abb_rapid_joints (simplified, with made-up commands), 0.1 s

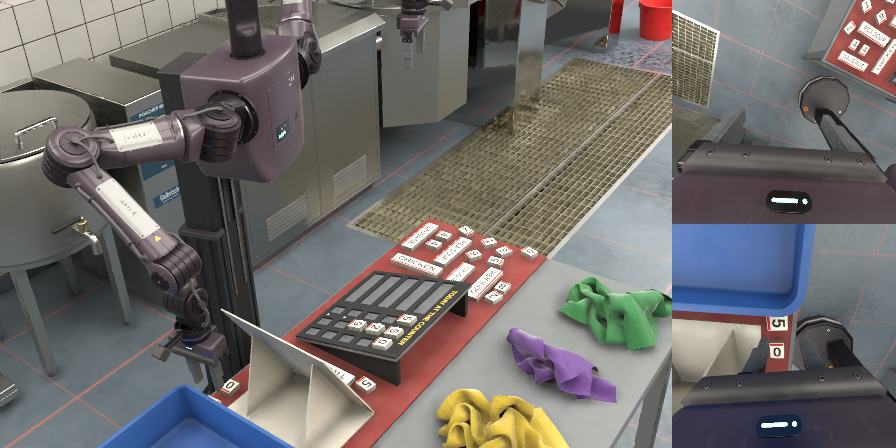R joints 70 127 -109 118 -51 -2 -3, 149 -519 64, 5 4 -100, -99 17 -4, 43. L joints 19 141 -15 115 -77 48 105, 311 458 404, 0 0 -100, 0 -100 0, 110. Torso joints 787. Base. Camera 852 -1497 1145, -32 78 -53, 94 35 -6
T_ROB_R: MoveAbsJ [70.2,127.3,-109.0,118.3,-51.3,-2.3,-3.2], v10, fine, tool0;
T_ROB_R: g_MoveTo 43.0;
T_ROB_L: MoveAbsJ [19.3,141.5,-14.7,114.9,-76.6,48.0,104.8], v10, fine, tool0;
T_ROB_L: g_MoveTo 110.0;
Set_torso [786.7];
Set_base [0.0,0.0,0.0];

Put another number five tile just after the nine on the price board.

T_ROB_R: MoveAbsJ [70.4,122.5,-109.2,112.1,-52.7,1.1,-1.1], v300, fine, tool0;
T_ROB_L: MoveAbsJ [19.4,141.5,-14.8,114.9,-76.6,48.0,104.7], v20, fine, tool0;
Set_base [0.0,-0.2,0.0];
